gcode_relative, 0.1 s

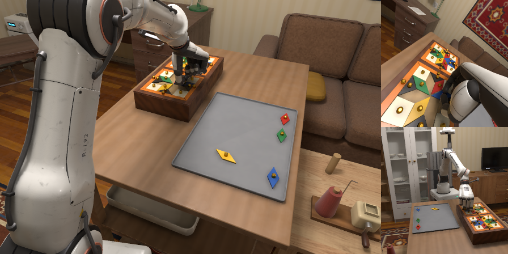R 777 -100 84, -1 1 -100, 93 -37 -1, 0, tips 25 52 154, 26 79 157, 9 62 101, -14 57 89, -31 56 81. Base. Camera -87 -218 578, 77 8 -63, 13 -99 3

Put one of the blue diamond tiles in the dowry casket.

G91 G1 X0.0 Y0.0 Z0.0 A0.0 B0.0 C0.0 S2.4
M100 (thumb) 0.0 -0.9 0.0
M100 (index) -0.5 1.9 0.0
M100 (ring) 0.0 -0.1 1.1
